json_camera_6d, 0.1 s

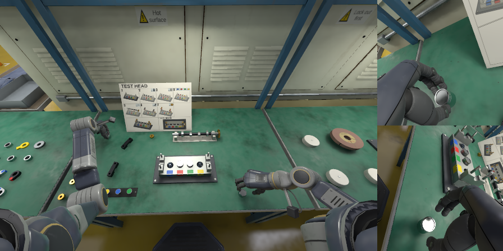R 256 283 610, 0 65 76, -94 -26 22, 46, tips 15 16 124, 23 77 125, 6 77 125, -10 41 66, -22 40 59. L -470 54 797, -1 65 76, 46 68 -58, 23, tips 15 -29 124, 24 -67 125, 5 -65 125, -10 -42 57, -22 -41 51. Base. Camera 710, 0 -66 -75
{"right": {"position": [0.256, 0.283, 0.610], "rotation": [-0.340, 0.711, -0.616, -0.941, -0.260, 0.219], "gripper": 0.046, "thumb": [0.015, 0.016, 0.124], "index": [0.023, 0.077, 0.125], "middle": [0.006, 0.077, 0.125], "ring": [-0.010, 0.041, 0.066], "little": [-0.022, 0.040, 0.059]}, "left": {"position": [-0.470, 0.054, 0.797], "rotation": [0.890, -0.343, 0.302, 0.457, 0.676, -0.578], "gripper": 0.023, "thumb": [0.015, -0.029, 0.124], "index": [0.024, -0.067, 0.125], "middle": [0.005, -0.065, 0.125], "ring": [-0.010, -0.042, 0.057], "little": [-0.022, -0.041, 0.051]}, "base": [0.000, 0.000, 0.000]}

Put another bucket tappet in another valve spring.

{"right": {"position": [0.258, 0.287, 0.614], "rotation": [-0.327, 0.714, -0.619, -0.945, -0.249, 0.213], "gripper": 0.046, "thumb": [0.015, 0.016, 0.124], "index": [0.023, 0.077, 0.125], "middle": [0.006, 0.077, 0.125], "ring": [-0.010, 0.041, 0.066], "little": [-0.021, 0.040, 0.059]}, "left": {"position": [-0.420, 0.056, 0.776], "rotation": [0.912, -0.309, 0.268, 0.409, 0.685, -0.602], "gripper": 0.008, "thumb": [0.017, -0.055, 0.114], "index": [0.022, -0.052, 0.120], "middle": [0.006, -0.054, 0.119], "ring": [-0.011, -0.042, 0.057], "little": [-0.021, -0.041, 0.051]}, "base": [0.000, 0.000, 0.000]}
